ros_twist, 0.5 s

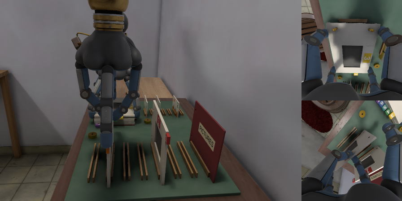R 588 -168 1019, 0 0 -100, 100 0 0, 0, tips 0 -9 178, 120 0 174, 0 10 178, -121 0 174. L 590 115 928, -1 0 -100, 69 72 -1, 186, tips 0 107 179, 97 0 181, 2 -99 181, -100 1 180. Base. Camera 613 -627 1217, 13 93 -34, 99 -12 5

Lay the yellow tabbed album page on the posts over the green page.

right_twist: {linear: {x: 0.000, y: -0.001, z: 0.020}, angular: {x: 0.00, y: 0.00, z: 0.00}}
right_gripper: {position: 0.000}
right_thumb: {thumb_x: 0.000, thumb_y: 0.000, thumb_z: 0.000}
right_index: {index_x: -0.001, index_y: 0.000, index_z: 0.003}
right_middle: {middle_x: 0.000, middle_y: 0.000, middle_z: 0.000}
right_ring: {ring_x: 0.005, ring_y: 0.000, ring_z: 0.003}
left_twist: {linear: {x: 0.000, y: -0.001, z: -0.002}, angular: {x: 0.00, y: 0.00, z: 0.00}}
left_gripper: {position: 0.180}
left_thumb: {thumb_x: 0.000, thumb_y: 0.027, thumb_z: -0.006}
left_index: {index_x: 0.032, index_y: -0.024, index_z: -0.002}
left_middle: {middle_x: 0.028, middle_y: -0.042, middle_z: -0.004}
left_ring: {ring_x: -0.048, ring_y: 0.025, ring_z: -0.004}
cmd_vel: {linear: {x: 0.000, y: 0.000}, angular: {z: 0.000}}
